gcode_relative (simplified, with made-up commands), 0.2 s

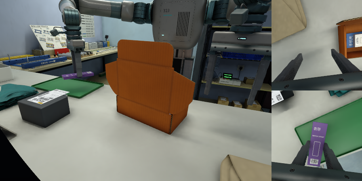R 512 -400 98, 0 -1 -100, -51 -86 0, 44. L 623 255 147, 0 0 -100, -23 -97 0, 96. Base. Camera 1093 171 311, -86 -36 -37, -40 92 2

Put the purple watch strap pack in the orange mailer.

T1 G91 G1 X3.6 Y55.1 Z10.1 A0.0 B-0.1 C-8.4 S34.0
